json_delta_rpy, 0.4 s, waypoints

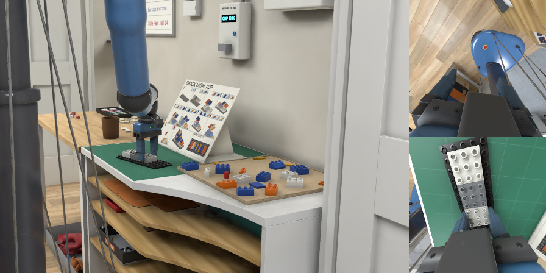R 517 -4 27, 0 0 -100, 94 -33 0, 46. L 132 225 100, -8 -1 -100, 0 -100 1, 94. Base. Camera -999 -957 451, 88 42 -19, 43 -90 1

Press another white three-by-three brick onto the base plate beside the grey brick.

{"right": {"position": {"x": -0.9, "y": -0.5, "z": -4.2}, "rotation": {"roll": -0.1, "pitch": 0.3, "yaw": 0.0}, "grip": 0.39}, "left": {"position": {"x": 2.5, "y": 0.5, "z": -0.2}, "rotation": {"roll": 0.0, "pitch": 0.2, "yaw": 0.0}}, "base": {"forward": 0.1, "left": 0.2, "turn_left": 0.0}}
